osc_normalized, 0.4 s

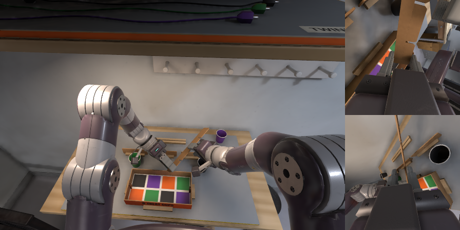R 421 -60 186, 60 44 -67, -30 -65 -70, 28. L 375 36 123, -33 -66 -68, -59 -42 69, 44. Base. Camera 24 5 764, 72 4 -70, 6 -100 0

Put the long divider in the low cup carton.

[0.123, 0.063, -0.161, -0.023, 0.032, -0.021, 0.40, 0.000, 0.000, 0.000, 0.000, 0.000, 0.000, 0.14, 0.000, 0.000, 0.000]
